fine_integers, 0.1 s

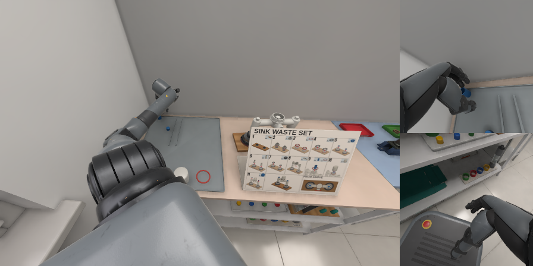R 190 -65 478, -37 37 -85, 90 -9 -43, 96, tips 17 -13 122, 29 106 123, 6 107 125, -18 107 121. L 348 802 945, 1 -1 -100, -16 -99 0, 46, tips 17 -16 123, 26 -78 125, 6 -78 125, -13 -40 67. Base. Head 54 46. Camera 97 65 1465, 41 56 -72, 81 -59 0
19015,-6500,47807,-19844,-16640,604,9600,1690,-1274,12193,2907,10604,12346,560,10707,12459,-1798,10689,12105,34841,80161,94500,31278,-2471,215,4612,1671,-1557,12335,2639,-7815,12464,560,-7823,12471,-1311,-4044,6714,0,0,0,9430,7998

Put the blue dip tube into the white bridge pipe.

19024,-6499,47802,-19843,-16639,609,9600,1682,-1266,12195,2905,10594,12350,560,10697,12462,-1797,10676,12109,32596,84472,93335,31402,-848,149,4600,1684,-1579,12334,2633,-7811,12434,560,-7756,12518,-1313,-4044,6724,1,0,-4,9404,7990
